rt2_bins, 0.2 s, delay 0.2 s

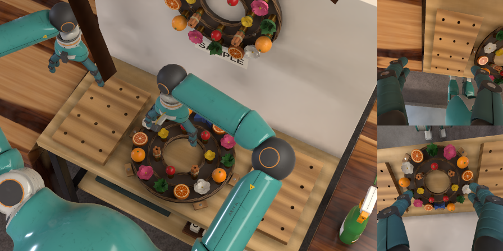R 441 13 1009, 0 1 -100, 4 100 1, 112, tips 0 -65 146, 12 64 147, -12 65 148. L 467 324 1023, 0 0 -100, 10 -100 0, 125, tips 0 71 146, 12 -70 147, -12 -71 147. Base. Camera -285 -397 2428, 46 23 -86, 47 -88 2

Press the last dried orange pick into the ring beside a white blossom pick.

0 126 99 129 128 127 125 1 128 128 128 128 128 128 128 128 128 128 128 128 128 128 128 2 128 128 128 128 128 128 128 128 128 128 128 128
